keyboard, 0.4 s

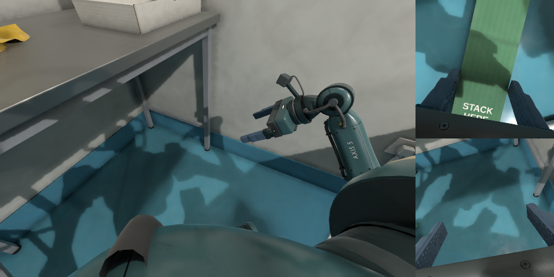R 133 340 378, -66 67 34, 46 1 89, 110. L -377 885 -205, -2 95 33, 100 0 5, 67. Base. Camera 935, 0 72 69, 100 0 0

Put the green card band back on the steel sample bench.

L> d5 r11 s7 e4 x3
